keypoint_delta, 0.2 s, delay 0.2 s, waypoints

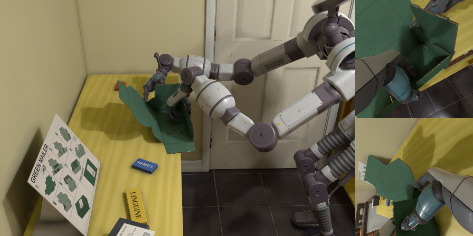R -124 1011 1884, 26 8 -96, -79 59 -16, 112, tips 23 -7 153, 30 123 156, 6 128 155. L 12 1071 1760, 29 96 6, 96 -29 -2, 44, tips 22 -25 153, 30 -90 155, 6 -88 155. Base. Camera 1902, -1 52 85, 100 1 0

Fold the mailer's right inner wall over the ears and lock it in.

R516497496493517494492501504t501501500i500505498m500500500 L499510500510496499502502500t499499500i500498501m500492502 B501500500
